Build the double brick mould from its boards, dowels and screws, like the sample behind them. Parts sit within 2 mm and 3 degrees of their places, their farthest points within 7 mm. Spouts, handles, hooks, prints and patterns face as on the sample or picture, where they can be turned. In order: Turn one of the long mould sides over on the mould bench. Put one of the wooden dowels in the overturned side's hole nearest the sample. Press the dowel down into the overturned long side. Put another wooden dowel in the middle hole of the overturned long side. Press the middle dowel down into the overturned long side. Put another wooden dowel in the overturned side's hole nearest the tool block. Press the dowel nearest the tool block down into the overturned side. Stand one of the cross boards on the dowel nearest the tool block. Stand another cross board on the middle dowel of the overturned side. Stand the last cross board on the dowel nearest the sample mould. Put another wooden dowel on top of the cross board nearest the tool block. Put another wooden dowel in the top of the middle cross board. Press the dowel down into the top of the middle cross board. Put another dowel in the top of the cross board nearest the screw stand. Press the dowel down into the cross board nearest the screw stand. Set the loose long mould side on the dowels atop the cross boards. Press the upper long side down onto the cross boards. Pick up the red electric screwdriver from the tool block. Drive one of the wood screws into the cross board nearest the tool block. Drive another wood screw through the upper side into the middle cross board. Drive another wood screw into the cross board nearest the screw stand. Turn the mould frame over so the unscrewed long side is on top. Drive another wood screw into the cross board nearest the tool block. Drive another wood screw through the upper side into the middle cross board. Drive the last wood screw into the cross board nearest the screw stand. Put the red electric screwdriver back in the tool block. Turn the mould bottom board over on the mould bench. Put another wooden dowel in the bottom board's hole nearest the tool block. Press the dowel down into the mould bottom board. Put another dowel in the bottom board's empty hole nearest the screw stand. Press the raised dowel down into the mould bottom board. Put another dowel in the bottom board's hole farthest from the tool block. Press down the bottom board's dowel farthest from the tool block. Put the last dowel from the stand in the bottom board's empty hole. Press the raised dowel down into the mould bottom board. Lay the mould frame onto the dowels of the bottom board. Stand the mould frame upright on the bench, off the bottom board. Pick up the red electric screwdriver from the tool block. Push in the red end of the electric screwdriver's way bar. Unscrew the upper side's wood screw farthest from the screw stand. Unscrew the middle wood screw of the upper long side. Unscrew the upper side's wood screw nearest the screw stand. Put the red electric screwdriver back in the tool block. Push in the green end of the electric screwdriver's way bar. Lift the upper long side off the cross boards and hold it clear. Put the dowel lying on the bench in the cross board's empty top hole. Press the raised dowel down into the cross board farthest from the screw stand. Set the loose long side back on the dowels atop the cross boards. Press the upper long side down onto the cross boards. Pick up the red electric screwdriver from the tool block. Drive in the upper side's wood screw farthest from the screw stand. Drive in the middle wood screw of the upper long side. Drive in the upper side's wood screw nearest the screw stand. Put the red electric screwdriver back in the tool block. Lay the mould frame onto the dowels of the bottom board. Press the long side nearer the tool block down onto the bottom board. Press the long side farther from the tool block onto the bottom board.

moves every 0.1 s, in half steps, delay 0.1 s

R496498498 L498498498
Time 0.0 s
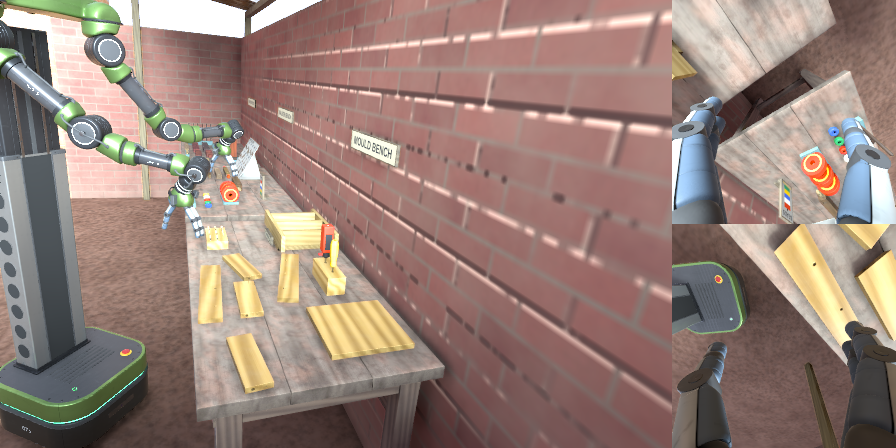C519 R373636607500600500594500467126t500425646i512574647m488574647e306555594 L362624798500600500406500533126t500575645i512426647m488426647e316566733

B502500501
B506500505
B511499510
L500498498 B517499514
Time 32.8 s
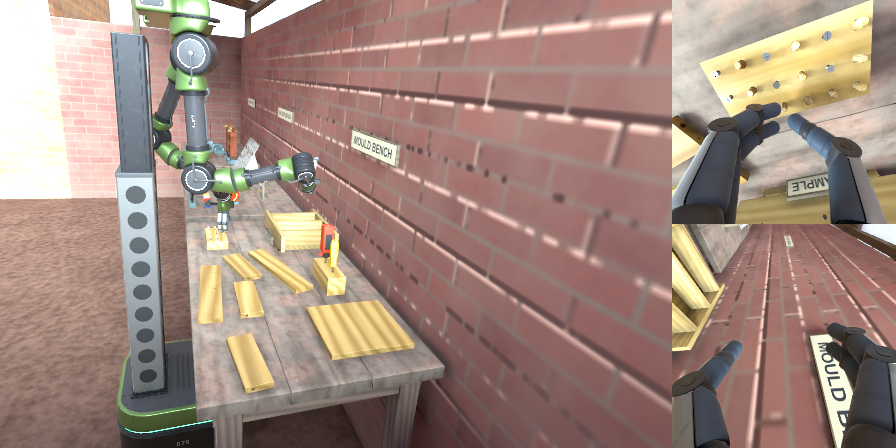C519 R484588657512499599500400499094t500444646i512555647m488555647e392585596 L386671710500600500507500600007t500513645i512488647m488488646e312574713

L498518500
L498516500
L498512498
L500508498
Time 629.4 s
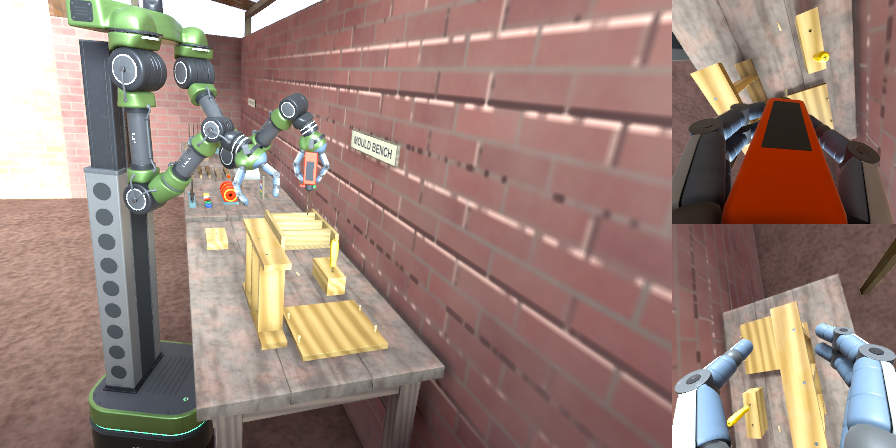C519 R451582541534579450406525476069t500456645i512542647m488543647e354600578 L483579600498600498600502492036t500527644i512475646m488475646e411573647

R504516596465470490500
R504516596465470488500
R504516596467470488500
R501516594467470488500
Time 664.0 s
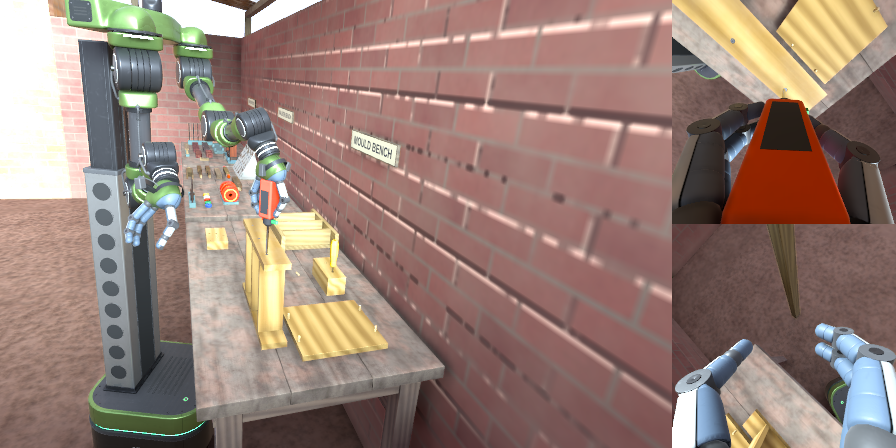C519 R394598484482580442410511543070t500456646i512542647m488543647e349599587 L458589529497600500584503445036t500526644i512474645m488474646e403544614

hold
hold
L498496502
hold
hold
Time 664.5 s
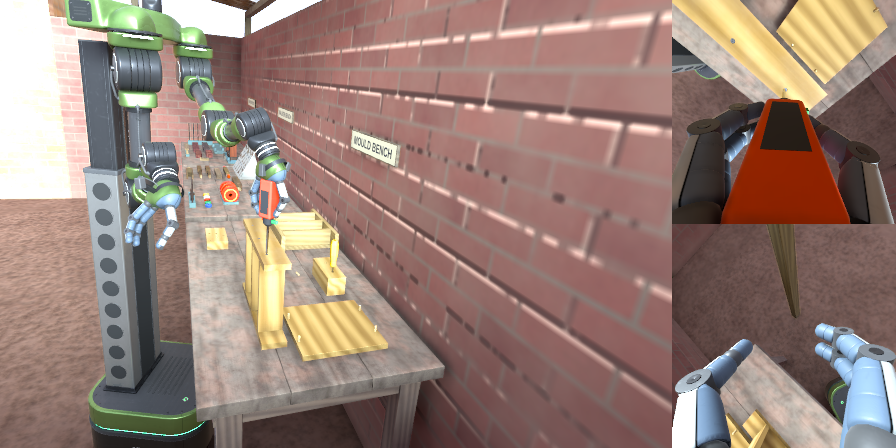C519 R394599484482580442410511543070t500456646i512542647m488543647e349599587 L458589529497600500584503445036t500526644i512474645m488474646e403544614

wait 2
L498498504
L498500504
L498502504
L498504502
hold
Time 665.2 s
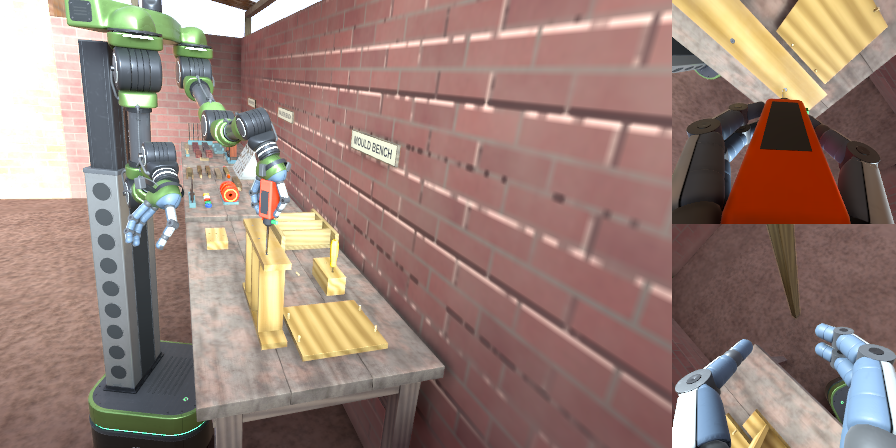C519 R394598484482580442410511543070t500456646i512542647m488543647e349599587 L459589529497600500583503445036t500526644i512474645m488474646e403544614

hold
L496506504
hold
L496504504
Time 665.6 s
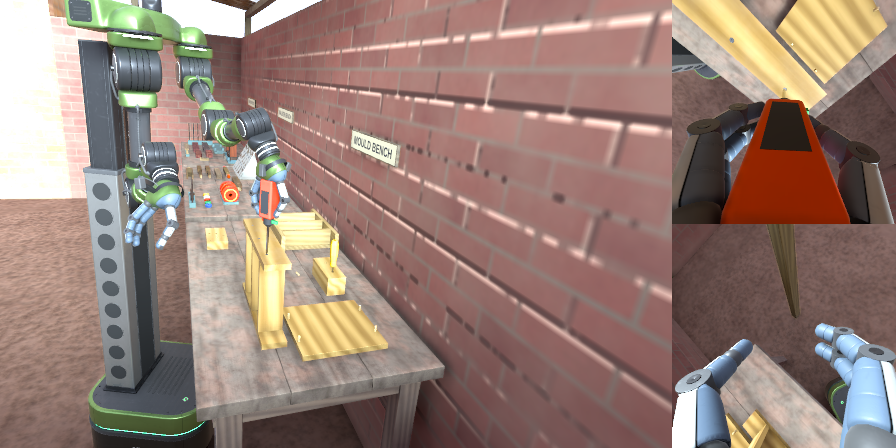C519 R394599484482580442410511543070t500456646i512542647m488543647e349599587 L459589529497600500584502445036t500526644i512474645m488474646e403544614

hold
L496502504
hold
L498496504500500500500
hold
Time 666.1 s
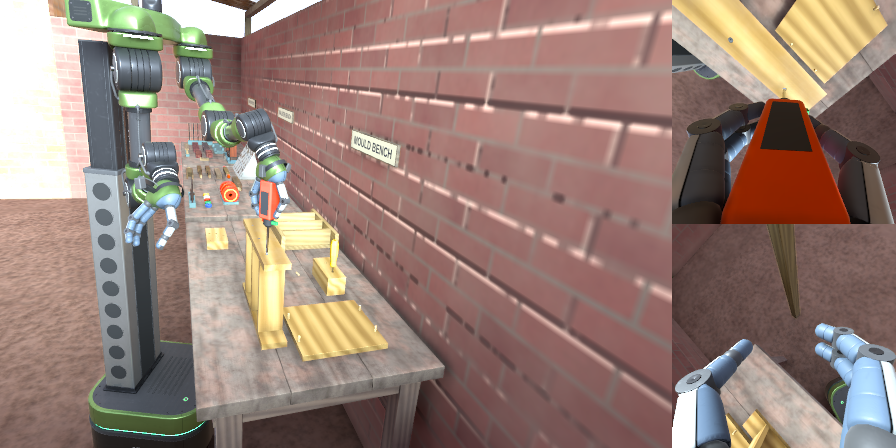C519 R394598484482580442410511543070t500456646i512542647m488543647e349599587 L459590529497600500583502445036t500526644i512474645m488474646e403544614

hold
hold
hold
L496498502
L496504502
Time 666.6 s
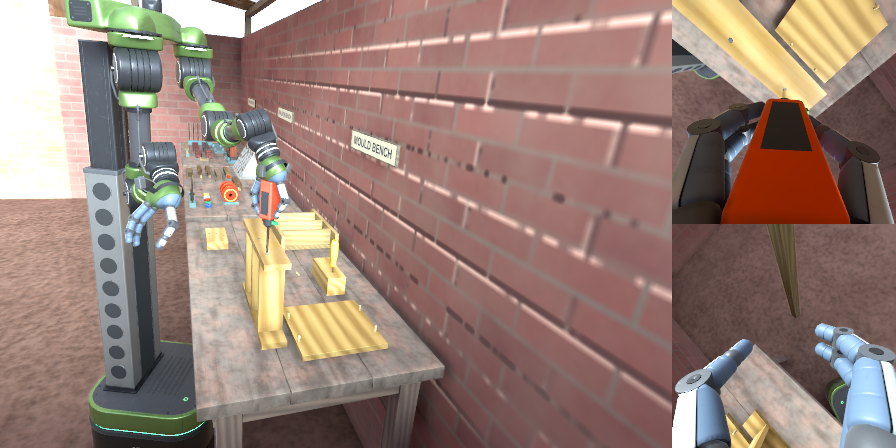C519 R394599483482580442410511543070t500456646i512542647m488543647e349599587 L459589529497600500583502444036t500526644i512474645m488474646e403545614

L496510504
L496516504
L496520504
L498524504
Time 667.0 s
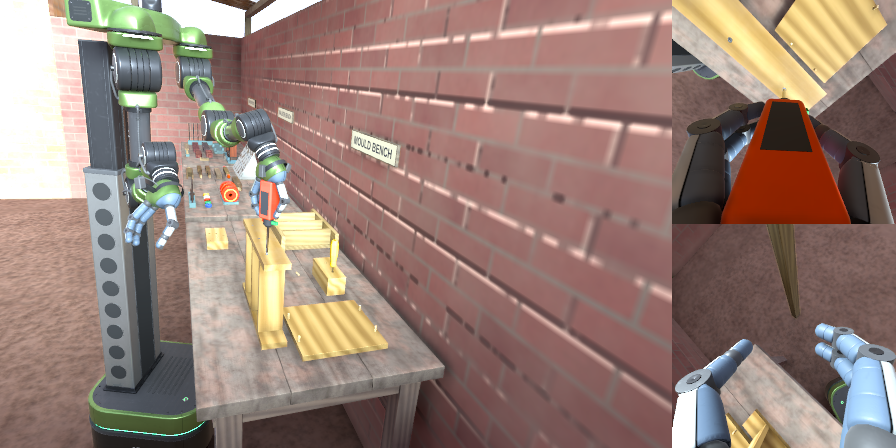C519 R394598484483580442410511543070t500456646i512542647m488543647e349599587 L459590529498600500583502444036t500526644i512474645m488474646e403544614

L498526504
L498528504
hold
L496528506
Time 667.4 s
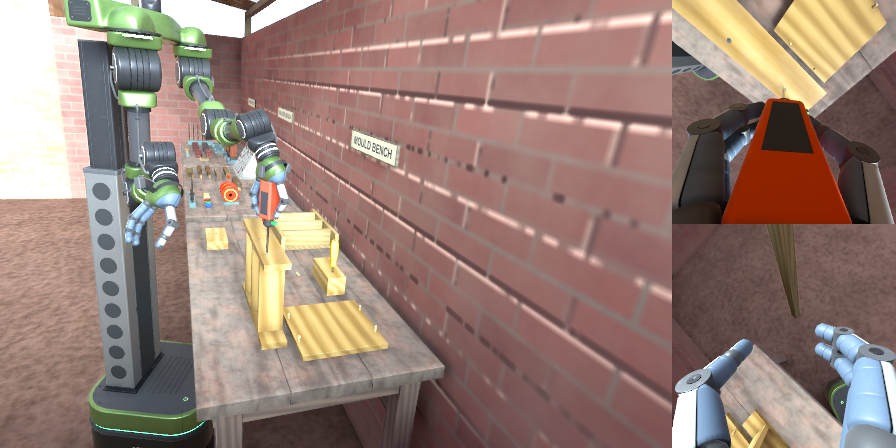C519 R394598484483580442410511543070t500456646i512542647m488543647e349599587 L459590529498600500582502443035t500526644i512474645m488474646e403543614

hold
L496530508
hold
hold
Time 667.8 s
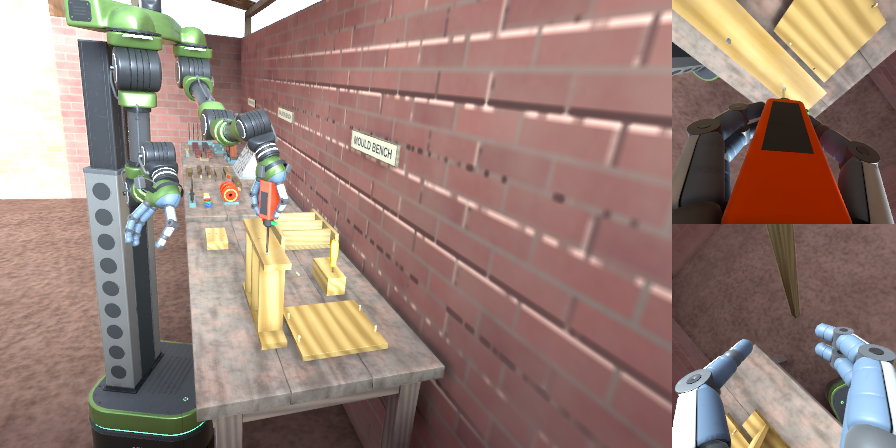C519 R394598484483580442410511543070t500456646i512542647m488543647e349599587 L459590529498600499582501443035t500526644i512474645m488474646e403544614

L496530506
L494530506
L494530508
hold
hold
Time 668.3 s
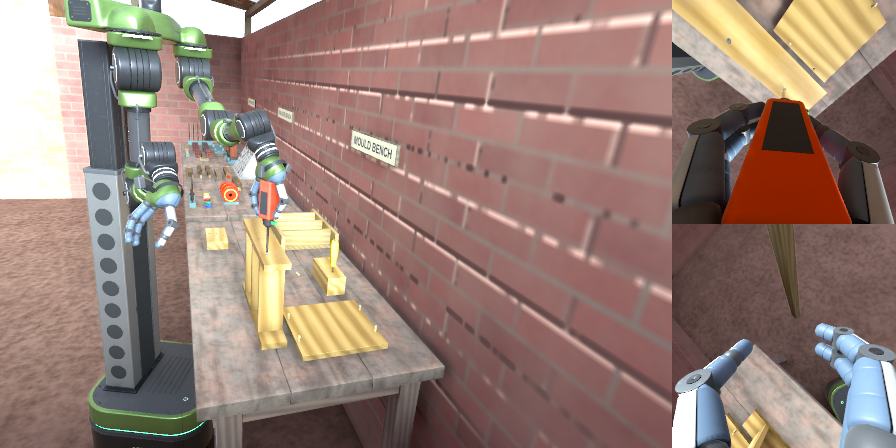C519 R394598484483580442410511543070t500456646i512542647m488543647e349599587 L458590529498600499582501443035t500526644i512474645m488474646e403544614

hold
L496530508
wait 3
L499528510502494504500
hold
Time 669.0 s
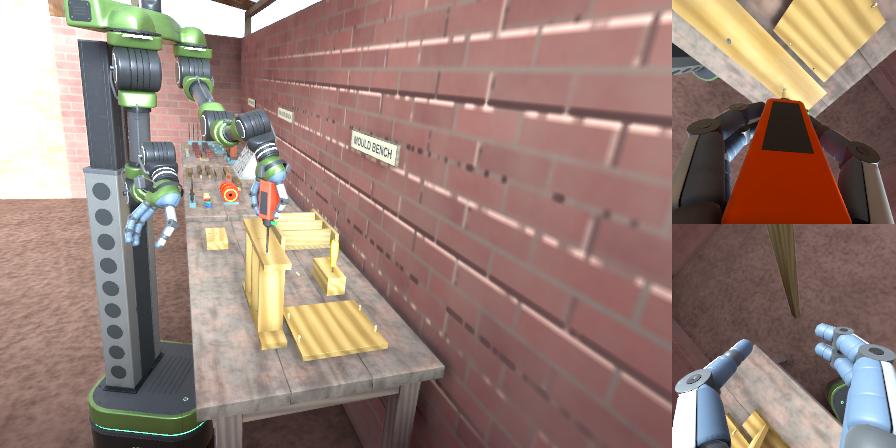C519 R394598484483580442410511543070t500456646i512542647m488543647e349599587 L458590529498600499582501443035t500526644i512474645m488474646e403545614

L497530510
L494530506504496502500
hold
L494528508
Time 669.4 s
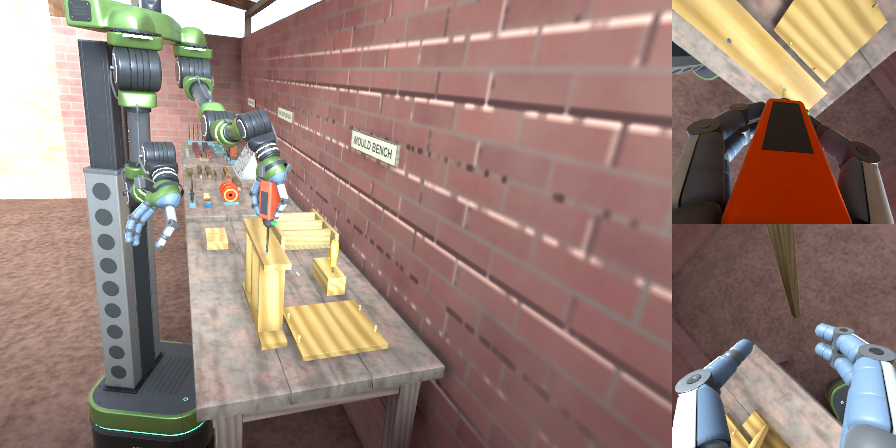C519 R394598484483580442410511543070t500456646i512542647m488543647e349599587 L459590529498600499582501443035t500526644i512474645m488474646e403545614

hold
hold
hold
hold
hold
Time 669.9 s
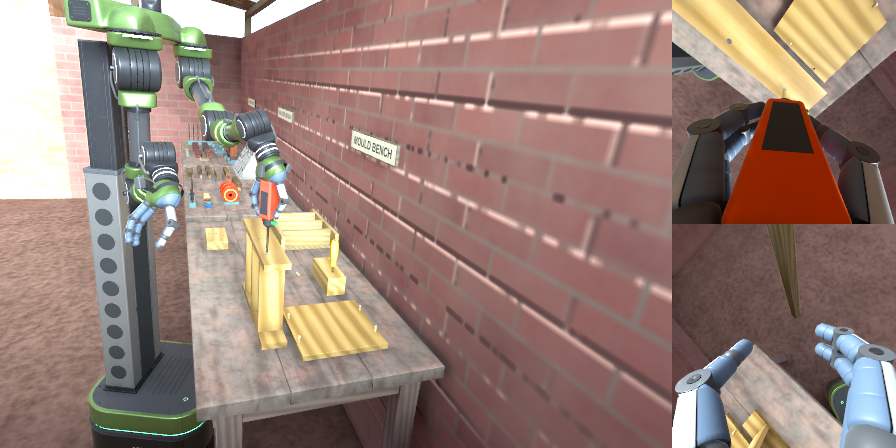C519 R394598484483580442410511543070t500456646i512542647m488543647e349599587 L459590529498600499582501443035t500526644i512474645m488474646e403545614

hold
L500498502500500500500
hold
hold
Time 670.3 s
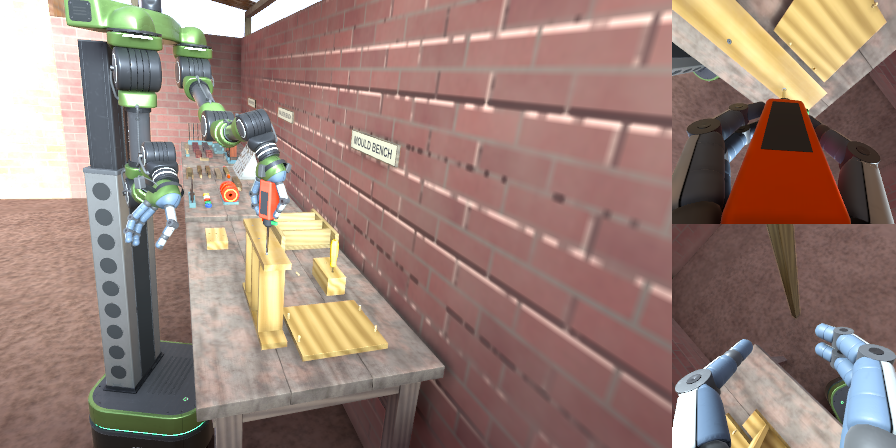C519 R394598484483580442410511543070t500456646i512542647m488543647e349599587 L459590529498600499582501442036t500526644i512474645m488474646e403545614

L498498502
hold
L498494502500500500500
hold
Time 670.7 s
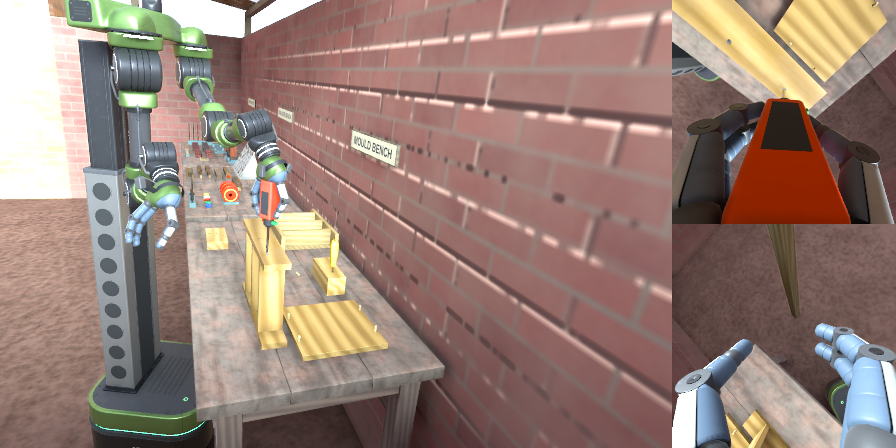C519 R394598484482580442410511543070t500456646i512542647m488543647e349599587 L459589529497600500582502442036t500526644i512474645m488474646e403545614

L498494502
hold
hold
hold
L496494506498500498500
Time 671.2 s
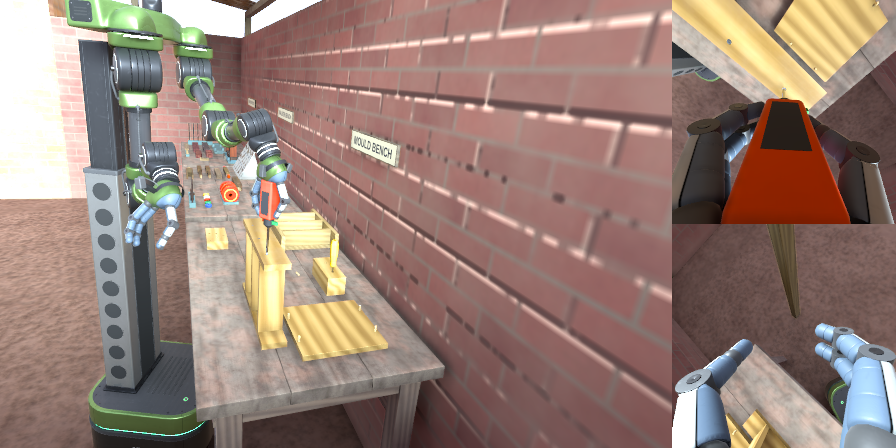C519 R394598483482580442410511543070t500456646i512542647m488543647e349599587 L459589529497600500582502442036t500526644i512474645m488474646e403544614

hold
hold
hold
hold
